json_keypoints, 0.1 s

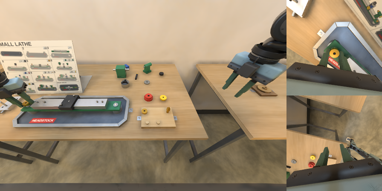R 466 -337 191, 1 1 -100, -89 -46 -1, 37. L 500 579 71, 0 -1 -100, 52 -85 1, 29. Base. Head 0 46. Camera 198 0 441, 69 0 -72, 0 -100 0
{"right": {"points": [465.4, -338.6, 310.6, 491.4, -324.2, 190.9, 441.0, -350.2, 190.2]}, "left": {"points": [499.3, 579.4, 191.3, 512.6, 557.5, 71.5, 486.8, 599.7, 71.1]}, "base": [0.0, 0.0, 0.000], "head": [0.001, 0.808]}

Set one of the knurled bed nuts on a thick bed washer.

{"right": {"points": [465.5, -338.4, 310.5, 491.5, -323.9, 190.9, 441.2, -350.0, 190.2]}, "left": {"points": [499.1, 579.2, 189.5, 526.9, 562.4, 69.7, 472.5, 594.9, 69.3]}, "base": [0.0, 0.1, 0.000]}
